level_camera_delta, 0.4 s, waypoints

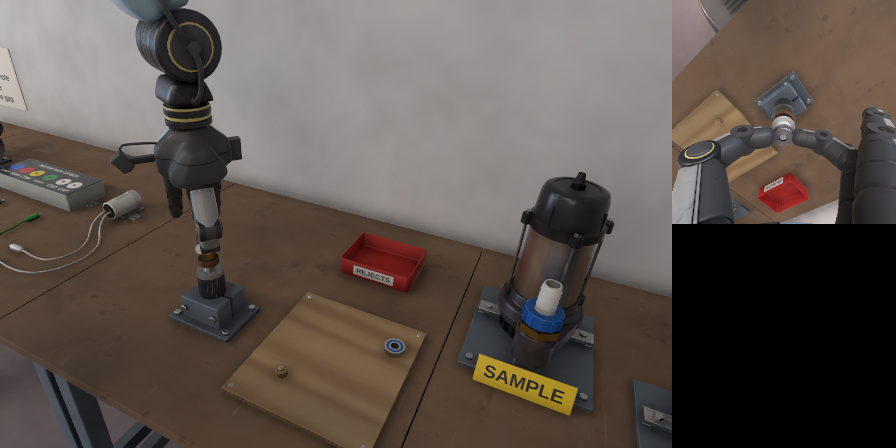R -189 363 581, 0 100 -1, -40 1 92, 20, tips 0 -24 157, 30 108 170, 0 20 160, -30 94 176. Camera 1274, 1 50 87, 100 -3 0

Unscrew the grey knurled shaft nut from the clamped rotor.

R499500499500409501485t500509496i500501500m500486493r500500500
